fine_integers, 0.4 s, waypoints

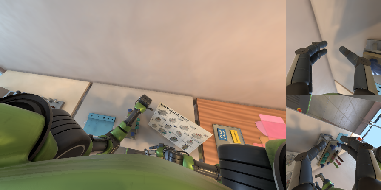R 113 -30 194, -5 74 -67, -52 56 65, 37, tips 0 -28 146, 12 26 147, -12 26 146. L 477 61 164, 61 0 -80, -77 26 -58, 30, tips 0 24 145, 12 -23 147, -12 -23 147. Base. Camera 98 9 975, 50 8 -86, 16 -99 0
11250,-3041,19402,-7671,26156,11774,3677,0,-2764,14571,1151,2612,14678,-1151,2635,14615,47737,6143,16359,-15687,20404,-5252,3007,0,2399,14539,1152,-2342,14693,-1151,-2295,14658,0,0,0

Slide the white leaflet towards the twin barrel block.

11254,-3031,19403,-7677,26142,11762,3663,0,-2780,14576,1152,2625,14675,-1152,2645,14610,47314,3634,20029,-7506,23834,-5377,3032,0,2458,14542,1151,-2331,14698,-1151,-2241,14610,5,9,1
